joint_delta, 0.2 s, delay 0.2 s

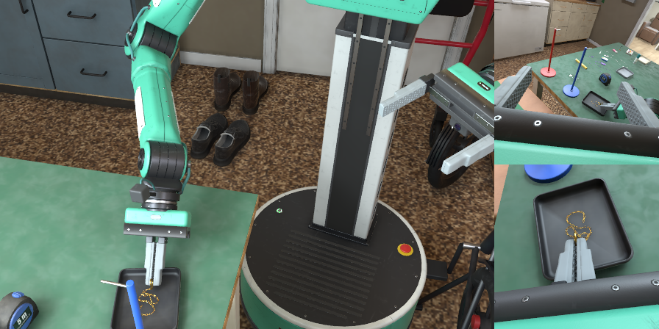R joints 17 31 -39 94 -164 41 25, 647 -194 822, 72 24 -65, 32 -95 0, 3. L joints 31 67 -46 139 9 -30 -116, 526 172 1176, 79 -59 -16, -58 -81 9, 110. Torso joints 759. Camera 1135 188 1631, -68 -29 -67, -39 92 0

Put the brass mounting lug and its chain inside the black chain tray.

R500500500500500501500529
